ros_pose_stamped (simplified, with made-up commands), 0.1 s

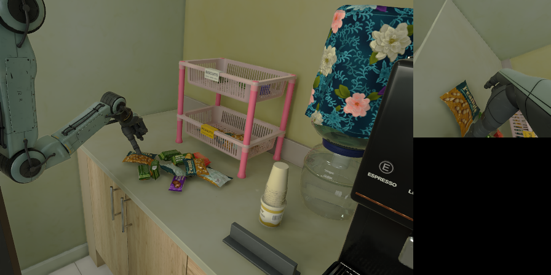R 506 19 78, 27 -32 -91, 75 66 0, 83, tips 20 -13 147, 20 125 148, 8 52 89, -14 49 80. Base. Camera -292 -818 632, 77 49 -40, 56 -82 8
pose: {position: {x: 0.5057, y: 0.0194, z: 0.0784}, orientation: {x: 0.403, y: 0.889, z: -0.091, w: 0.195}}
gripper: {position: 0.0829}
thumb: {thumb_x: 0.0196, thumb_y: -0.0132, thumb_z: 0.1474}
index: {index_x: 0.0199, index_y: 0.1252, index_z: 0.1483}
middle: {middle_x: 0.0082, middle_y: 0.0523, middle_z: 0.0892}
ring: {ring_x: -0.0136, ring_y: 0.0489, ring_z: 0.0796}
base: {forward: 0.0000, left: 0.0000, turn_left: 0.000}

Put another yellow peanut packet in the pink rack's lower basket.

pose: {position: {x: 0.5056, y: 0.0193, z: 0.0684}, orientation: {x: 0.420, y: 0.882, z: -0.091, w: 0.196}}
gripper: {position: 0.0782}
thumb: {thumb_x: 0.0196, thumb_y: -0.0102, thumb_z: 0.1484}
index: {index_x: 0.0199, index_y: 0.1172, index_z: 0.1504}
middle: {middle_x: 0.0082, middle_y: 0.0523, middle_z: 0.0894}
ring: {ring_x: -0.0136, ring_y: 0.0488, ring_z: 0.0789}
